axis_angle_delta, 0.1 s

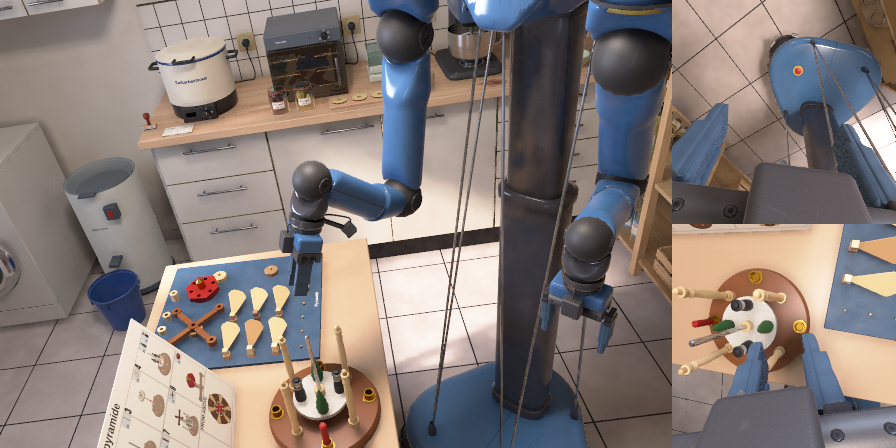R 479 -229 271, 36 -6 -93, -49 -86 -14, 32. L 220 235 175, 0 0 -100, 0 -100 0, 94. Base. Camera 1005 470 1008, -56 -60 -57, -65 75 -14

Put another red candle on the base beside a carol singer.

right position: -3.3 -3.9 -1.3; rotation: -0.86 0.12 0.50 3.1
left position: 0.0 0.0 0.0
base: 0.0 0.0 0.0
